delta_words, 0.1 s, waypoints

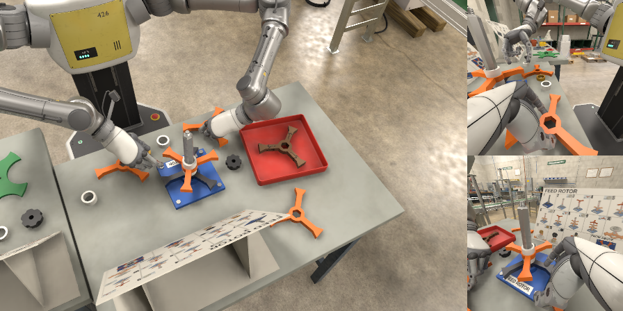R -174 895 591, 44 84 32, 59 -1 -80, 34, tips 13 16 134, 17 86 135, 7 47 80, -11 43 71. L -21 966 756, -32 84 43, 80 0 59, 26, tips 13 -18 134, 16 -74 135, 7 -47 74, -11 -44 66. Base. Camera 997, 5 83 56, 100 -6 0

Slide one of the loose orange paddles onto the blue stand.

R left 29 down 21 away 34 tipleft 1 close 1t500500500i500501500m500500500r500500500 L left 7 up 41 near 10 tipaway 0 close 15t501489499i502510498m500500497r500499497 B500500500
